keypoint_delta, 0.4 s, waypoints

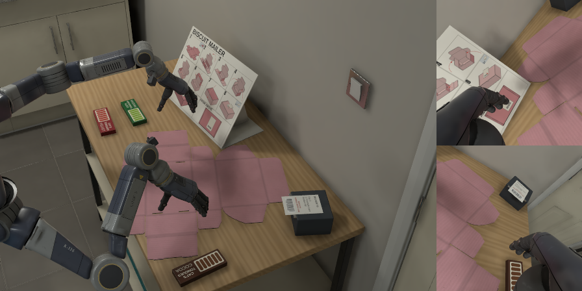R -104 1120 1038, -9 100 -1, 99 9 9, 96, tips 15 -12 123, 21 106 124, 4 106 125, -13 107 122, -28 104 102. L -148 1120 1504, -8 100 -1, -99 -8 -9, 96, tips 15 12 123, 21 -106 124, 4 -106 125, -13 -107 122, -28 -104 102. Base. Camera 2092, 0 65 76, 100 0 0

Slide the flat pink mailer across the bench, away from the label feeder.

R500577500 L500577500500501499500501499 B500500500
